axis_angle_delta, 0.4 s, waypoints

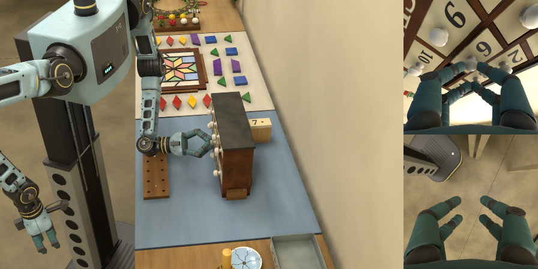R 85 -422 138, 7 7 -99, 72 -70 0, 30, tips 18 -23 131, 19 23 131, -19 23 131, -19 -23 131. L 372 120 148, 96 22 18, -28 65 70, 14, tips 18 15 130, 19 -15 130, -19 -5 127, -19 6 127. Base. Camera 775 -1052 1215, -26 72 -64, 94 34 0

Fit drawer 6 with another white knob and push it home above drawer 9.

right position: 0.0 0.0 0.0; gripper: 3.0; index: 0.0 0.0 0.0; middle: 0.0 0.0 0.0
left position: 0.7 0.4 -0.1; rotation: 0.05 0.93 -0.36 0.2; gripper: 2.7; thumb: 0.0 0.7 0.0; index: 0.0 -0.8 0.0; middle: 0.0 -1.0 0.1; ring: 0.0 0.9 0.1
base: 0.0 0.0 0.0
